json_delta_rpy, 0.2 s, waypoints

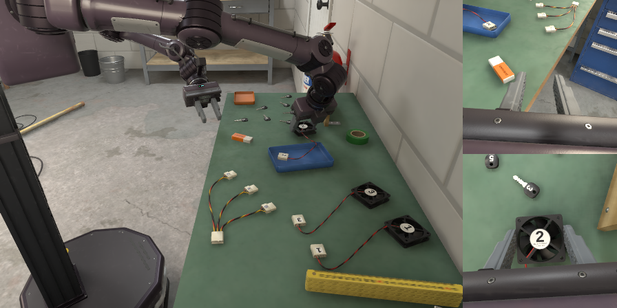R 648 -393 24, 17 50 -85, 96 -29 2, 59. L 425 -234 60, -23 -88 -41, -97 25 0, 35. Camera -35 -1026 491, 47 71 -52, 82 -57 -3

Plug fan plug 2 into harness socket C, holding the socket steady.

{"right": {"position": {"x": -1.5, "y": 0.0, "z": -4.9}, "rotation": {"roll": 0.4, "pitch": 0.9, "yaw": -0.1}, "grip": 0.47}, "left": {"position": {"x": -0.4, "y": -0.6, "z": 0.2}}}
